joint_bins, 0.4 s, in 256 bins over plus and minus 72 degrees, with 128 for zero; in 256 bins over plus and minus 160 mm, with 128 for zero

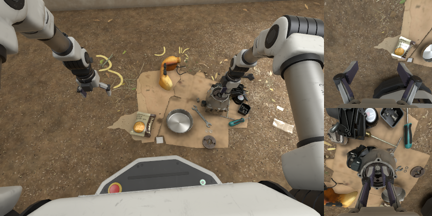R joints 97 14 68 -3 -28 76, 609 -378 150, 0 0 -100, -100 -5 0, 18. L joints 119 0 96 0 -22 0, 563 248 271, 0 0 -100, 0 -100 0, 96. Torso joints 105. Camera 120 -6 900, 49 -4 -87, -8 -100 0

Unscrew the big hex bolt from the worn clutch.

127 128 126 129 126 150 25 128 128 128 128 128 128 255 128
